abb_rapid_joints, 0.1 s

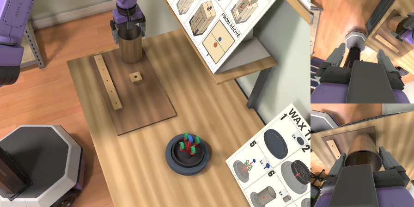R joints 141 -9 -7 95 30 -55 -62, 535 -246 113, 0 0 -100, 92 -40 0, 94. L joints 128 5 75 76 94 110 -149, 461 -52 309, 0 0 -100, 0 -100 0, 94. Torso joints 731. Base. Camera -30 -946 1010, 39 39 -84, 71 -71 0
T_ROB_R: MoveAbsJ [140.5,-8.6,-6.9,95.2,29.9,-54.8,-62.3], vmax, fine, tool0;
T_ROB_R: g_MoveTo 93.8;
T_ROB_L: MoveAbsJ [127.8,5.4,75.2,76.5,93.6,109.5,-149.2], vmax, fine, tool0;
T_ROB_L: g_MoveTo 94.0;
Set_torso [731.0];
Set_base [0.0,0.0,0.0];

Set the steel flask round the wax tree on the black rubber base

T_ROB_R: MoveAbsJ [140.2,-7.9,-7.4,96.1,29.3,-53.4,-63.7], vmax, fine, tool0;
Set_base [0.1,0.0,0.0];
